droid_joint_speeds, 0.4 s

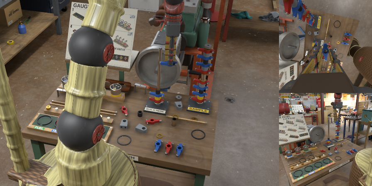R joints 6 20 11 91 0 57 62, 632 -66 1099, 0 -1 -100, -93 -38 0, 25. Torso joints 251. Camera -550 -412 1806, 75 31 -59, 39 -92 2

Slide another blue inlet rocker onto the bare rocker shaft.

[-0.21, 0.23, -0.16, -0.43, 0.00, 0.34, 0.65, 0.88, 0.000]
